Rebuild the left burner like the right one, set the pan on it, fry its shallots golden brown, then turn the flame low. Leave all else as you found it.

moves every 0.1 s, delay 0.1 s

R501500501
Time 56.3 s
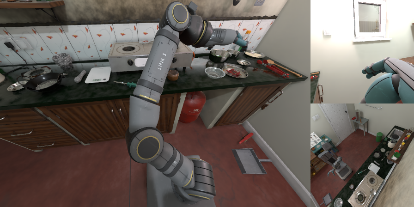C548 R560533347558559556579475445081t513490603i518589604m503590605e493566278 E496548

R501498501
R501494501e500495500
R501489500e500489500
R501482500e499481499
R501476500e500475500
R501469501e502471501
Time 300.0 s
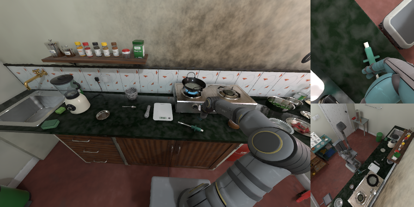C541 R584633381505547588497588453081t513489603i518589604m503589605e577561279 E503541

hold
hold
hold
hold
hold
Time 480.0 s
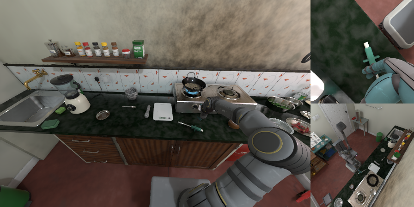C541 R584633381505547588497588453081t513489603i518589604m503589605e577561279 E503541

hold
hold
hold
hold
hold
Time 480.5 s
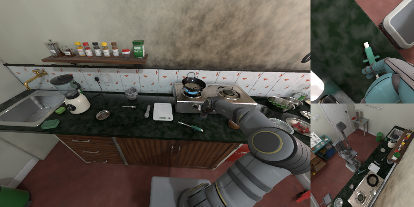C541 R584633381505547588497588453081t513489603i518589604m503589605e577561279 E503541

hold
hold
hold
hold
hold
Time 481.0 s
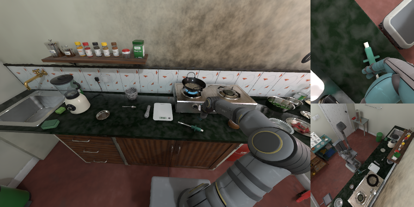C541 R584633381505547588497588453081t513489603i518589604m503589605e577561279 E503541

hold
hold
hold
hold
hold
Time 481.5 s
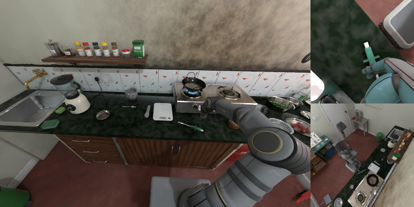C541 R584633381505547588497588453081t513489603i518589604m503589605e577561279 E503541

hold
hold
hold
hold
hold
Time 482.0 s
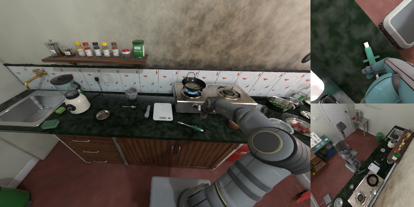C541 R584633381505547588497588453081t513489603i518589604m503589605e577561279 E503541

hold
hold
hold
hold
hold
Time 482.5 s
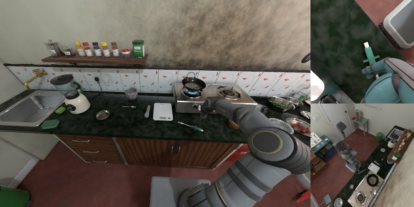C541 R584633381505547588497588453081t513489603i518589604m503589605e577561279 E503541

hold
hold
hold
hold
hold
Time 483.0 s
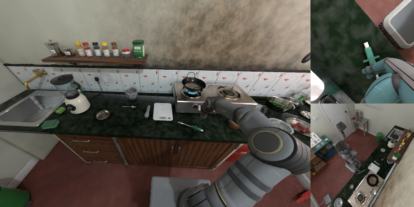C541 R584633381505547588497588453081t513489603i518589604m503589605e577561279 E503541

hold
hold
hold
hold
hold
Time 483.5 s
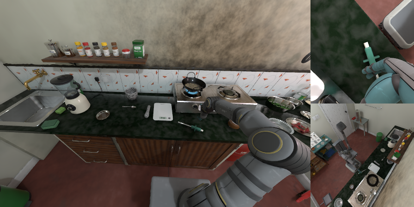C541 R584633381505547588497588453081t513489603i518589604m503589605e577561279 E503541

hold
hold
hold
hold
hold
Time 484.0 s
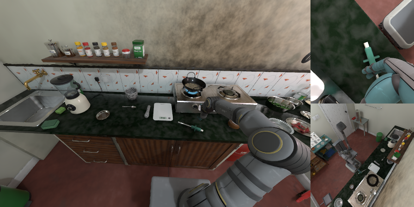C541 R584633381505547588497588453081t513489603i518589604m503589605e577561279 E503541

hold
hold
hold
hold
hold
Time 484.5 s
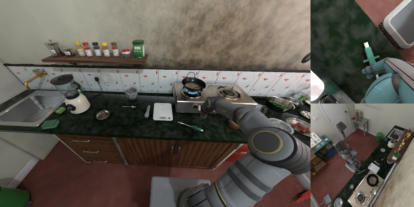C541 R584633381505547588497588453081t513489603i518589604m503589605e577561279 E503541

hold
hold
hold
hold
hold
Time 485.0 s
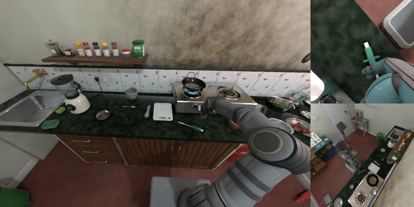C541 R584633381505547588497588453081t513489603i518589604m503589605e577561279 E503541

hold
hold
hold
hold
hold
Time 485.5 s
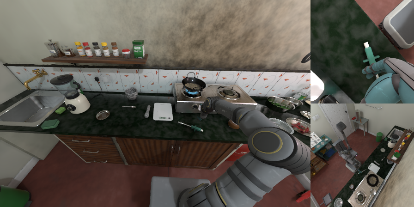C541 R584633381505547588497588453081t513489603i518589604m503589605e577561279 E503541

hold
hold
hold
hold
hold
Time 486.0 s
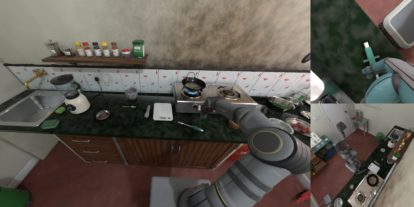C541 R584633381505547588497588453081t513489603i518589604m503589605e577561279 E503541

hold
hold
hold
hold
hold
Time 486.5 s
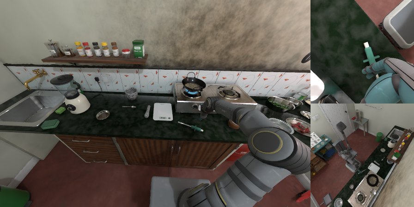C541 R584633381505547588497588453081t513489603i518589604m503589605e577561279 E503541

hold
hold
hold
hold
hold
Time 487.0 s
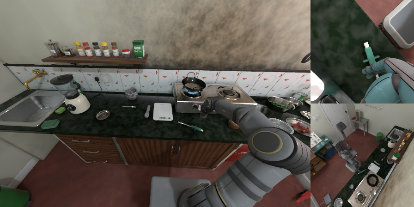C541 R584633381505547588497588453081t513489603i518589604m503589605e577561279 E503541

hold
hold
hold
hold
hold
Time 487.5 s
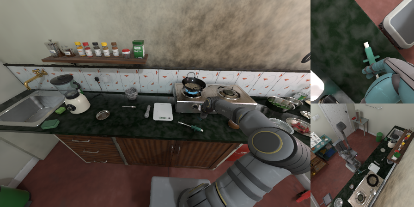C541 R584633381505547588497588453081t513489603i518589604m503589605e577561279 E503541

hold
hold
hold
hold
hold
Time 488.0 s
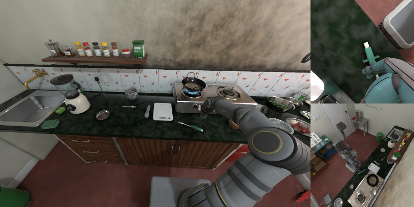C541 R584633381505547588497588453081t513489603i518589604m503589605e577561279 E503541

hold
hold
hold
hold
hold
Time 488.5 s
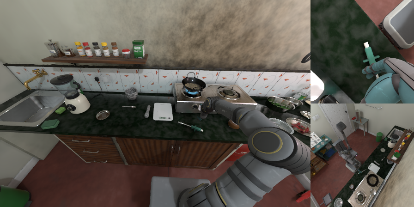C541 R584633381505547588497588453081t513489603i518589604m503589605e577561279 E503541

hold
hold
hold
hold
hold
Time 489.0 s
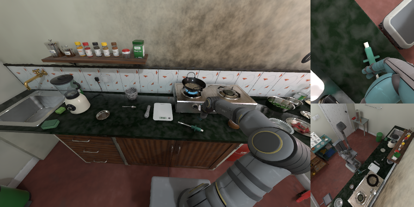C541 R584633381505547588497588453081t513489603i518589604m503589605e577561279 E503541

hold
hold
hold
hold
hold
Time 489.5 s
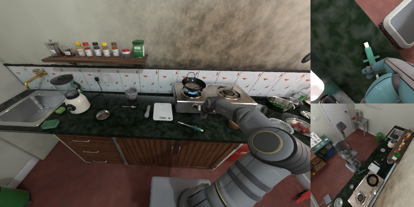C541 R584633381505547588497588453081t513489603i518589604m503589605e577561279 E503541

hold
hold
hold
hold
hold
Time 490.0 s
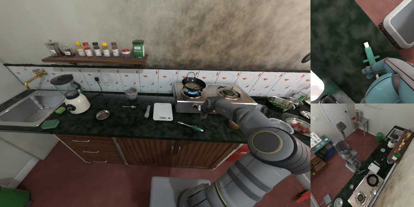C541 R584633381505547588497588453081t513489603i518589604m503589605e577561279 E503541

hold
hold
hold
hold
hold
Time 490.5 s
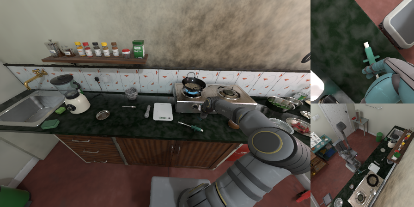C541 R584633381505547588497588453081t513489603i518589604m503589605e577561279 E503541

hold
hold
hold
hold
hold
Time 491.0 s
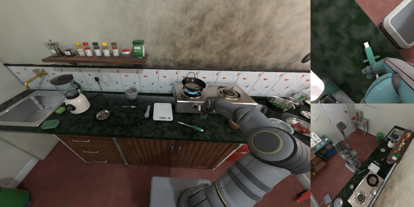C541 R584633381505547588497588453081t513489603i518589604m503589605e577561279 E503541

hold
hold
hold
hold
hold
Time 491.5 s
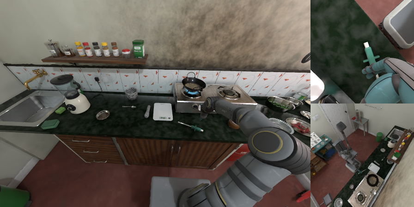C541 R584633381505547588497588453081t513489603i518589604m503589605e577561279 E503541

hold
hold
hold
hold
hold
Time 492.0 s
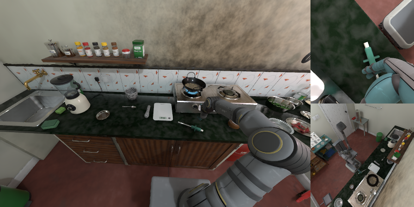C541 R584633381505547588497588453081t513489603i518589604m503589605e577561279 E503541

hold
hold
hold
hold
hold
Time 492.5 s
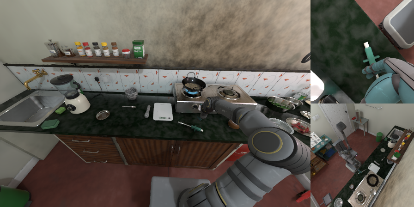C541 R584633381505547588497588453081t513489603i518589604m503589605e577561279 E503541

hold
hold
hold
hold
hold
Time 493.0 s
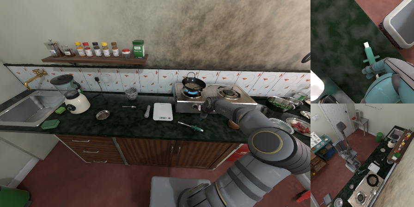C541 R584633381505547588497588453081t513489603i518589604m503589605e577561279 E503541

hold
hold
hold
hold
hold
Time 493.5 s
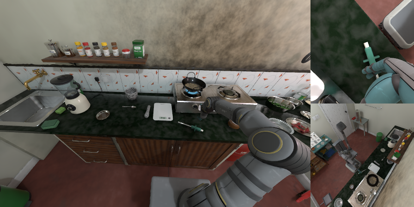C541 R584633381505547588497588453081t513489603i518589604m503589605e577561279 E503541

hold
hold
hold
hold
hold
